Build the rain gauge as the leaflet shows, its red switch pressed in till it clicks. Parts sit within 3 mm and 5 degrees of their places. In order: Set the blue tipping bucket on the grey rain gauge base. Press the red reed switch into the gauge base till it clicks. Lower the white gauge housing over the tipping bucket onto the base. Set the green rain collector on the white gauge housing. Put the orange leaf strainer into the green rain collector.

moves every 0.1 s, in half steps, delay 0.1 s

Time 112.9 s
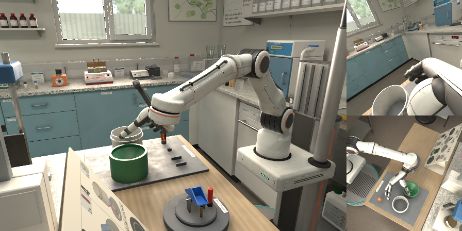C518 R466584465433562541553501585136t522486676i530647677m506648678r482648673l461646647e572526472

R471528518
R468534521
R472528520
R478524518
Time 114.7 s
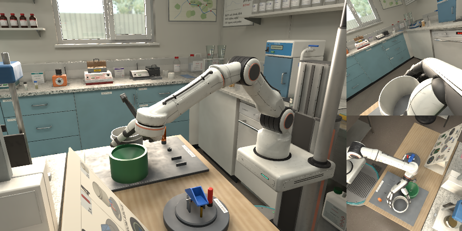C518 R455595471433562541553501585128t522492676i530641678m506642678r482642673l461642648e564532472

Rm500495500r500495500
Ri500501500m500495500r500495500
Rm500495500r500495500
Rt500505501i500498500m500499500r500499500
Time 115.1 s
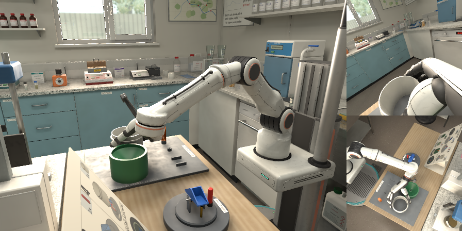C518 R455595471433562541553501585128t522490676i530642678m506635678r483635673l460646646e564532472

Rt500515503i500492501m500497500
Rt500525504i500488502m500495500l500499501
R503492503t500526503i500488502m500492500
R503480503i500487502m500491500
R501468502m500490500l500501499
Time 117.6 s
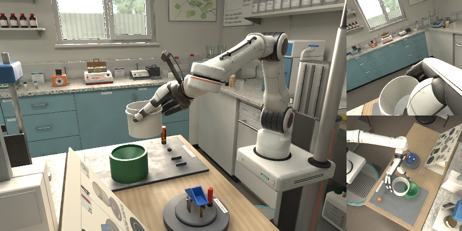C518 R477563449423562515519501598122t522495678i529640679m505635678r483633673l460646646e592512482

R554494415499478498500
R554498415497478500500t501523502
R554502415498478501500
R554506417500478500500
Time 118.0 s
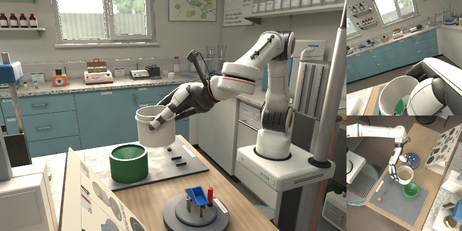C518 R487562432422562503505500600121t522495678i529640679m505635678r483633673l460646646e598511480

R554508415499478498500
R553506416497478500500
R551506417497478500500
R553506419497480500500t500522503
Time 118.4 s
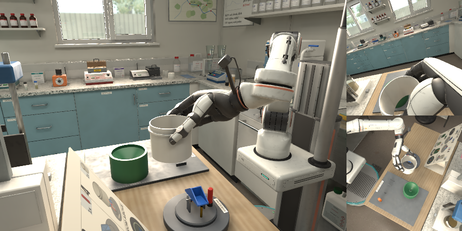C518 R498563411422562491488500599121t522495677i529640679m505635678r483633673l460646646e601512475

R553508416500480500500
R553512416500482500500
R541518433497486500500
R525526461497490500500
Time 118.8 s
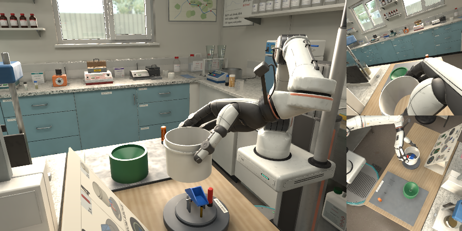C518 R510566392424562479474500597121t521494677i529640679m505635678r483633673l460646646e604515469

R510524484
R503510497
hold
hold
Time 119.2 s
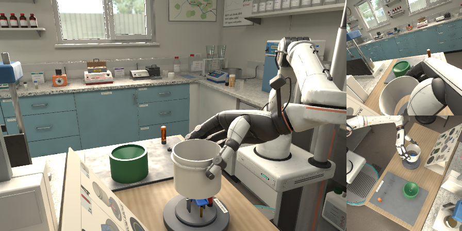C518 R514571383425561475469501595121t521494677i529640679m505635678r483633673l460646646e605516466

R501498504500498500500
hold
hold
R503512503498500501500
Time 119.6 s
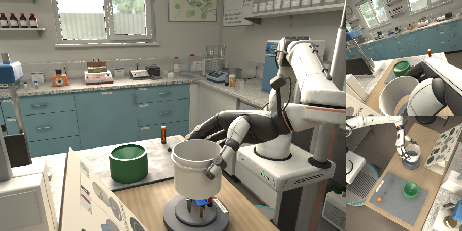C518 R515571383425561474468501595121t521494677i529640679m505635678r483633673l460646646e605516466

R503530503
R501542504498500504500
R501542504
R504546505500500503500
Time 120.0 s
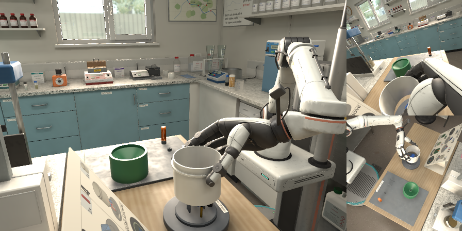C518 R514577383424560473468502595121t521494677i529640679m505635678r483633673l460646646e605516466

R503548503
R503542503
R501530504
R501520504
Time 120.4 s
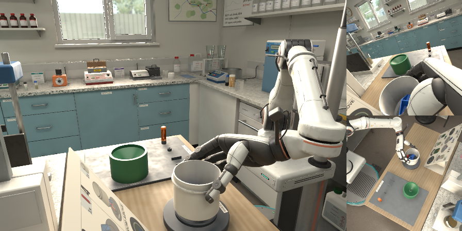C518 R515587383423559473468501595121t521494677i529640679m505635678r483633673l460646646e604518463

R500514503
R501512502
R503510503
R503504503
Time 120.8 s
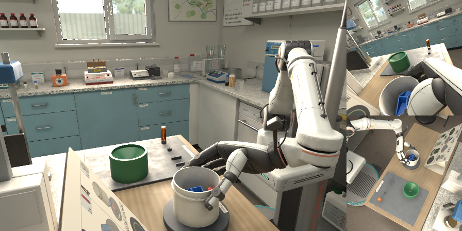C518 R514592383424559474468501595121t521494677i529640679m505635678r483633673l460646646e604519461

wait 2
R500502503t501517502i499490501m500493500l500500501
Rt500506501i500497501m500498500
Rt500499500i500501500m500501500
Ri500501500m500502500r500502500
Rt499499500i500501500m500502500r500503500
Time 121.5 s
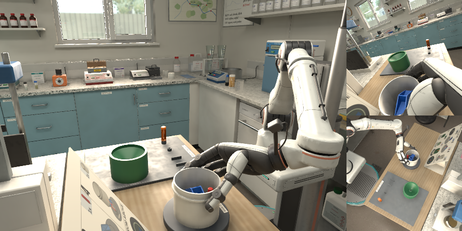C518 R515593383423559474468501595124t522492677i530641679m506635678r483633673l460646646e604519461

Rt499499500m500502500r500503500
Rt500496499i500503500m500507500r500507500
Rt500494498i500506498m500510500r500510500l500501500
Rr500510500
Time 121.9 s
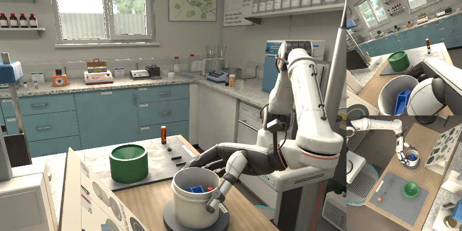C518 R515593383424559474468501595131t521489677i530643678m506639678r482638673l460646646e604519461

Rt500498500i500503499m500504500r500506500l500501500
Ri500500501
hold
Rl500500501
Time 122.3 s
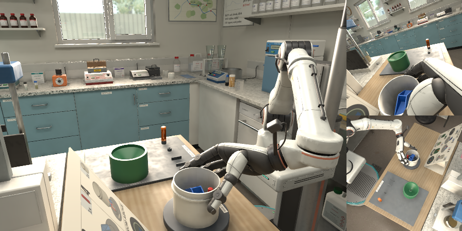C518 R515593383424559474468501595136t521485675i530649677m506647678r482648673l460646646e604519461

hold
R504496505
R518482509
R535464515
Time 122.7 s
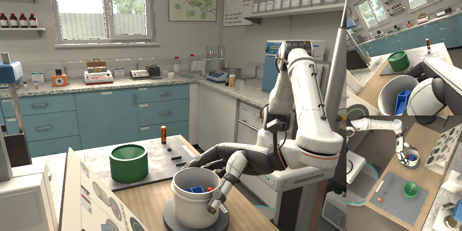C518 R515593383424559474468501595136t521485676i530646678m506647678r482648673l461644647e604519461

R544440526499500498500
R536424535497502497500
R499426552496502495500
R457442568493502495500
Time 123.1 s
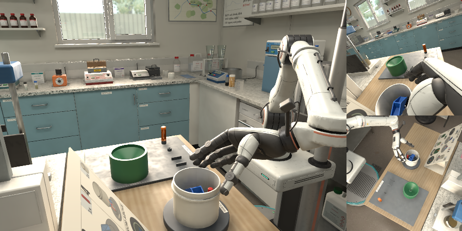C518 R523582388424559473468502595136t521485676i530646678m506647678r482648673l461644648e608513470

R433468580493502495500
R430488585496502495500
R431500587
R431504587502502499500
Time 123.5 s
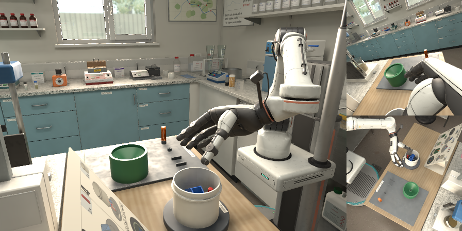C518 R511574404426561471469508595136t521485676i530646678m506647678r482648673l461644648e608507484

R431508587506502501500
R430508585
R430510588505502503500
R433510585507500502500
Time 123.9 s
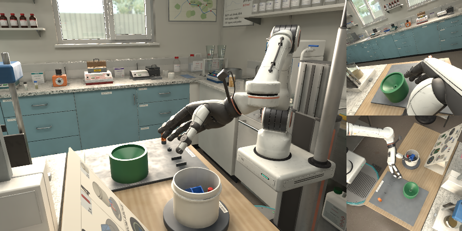C518 R496576422427562472469506595136t521485676i530646678m506647678r482648673l461644648e607505493

R431518580507500502500
R429524568505502503500
R440528541
R459526516
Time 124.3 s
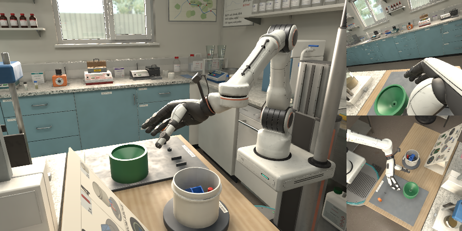C518 R480580439426562473468502595136t521485676i530646678m506647678r482648673l461644648e606505497

R478516502
hold
R501500502
hold
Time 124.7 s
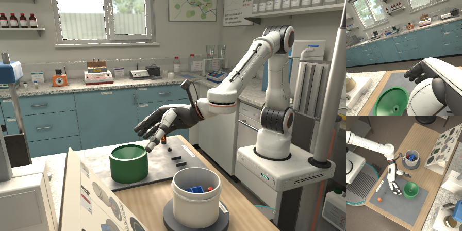C518 R474583441425561474468501595136t521486676i530646678m506647678r482648673l461644648e602506494

R498502501
R485514497
R470526491
R466532489
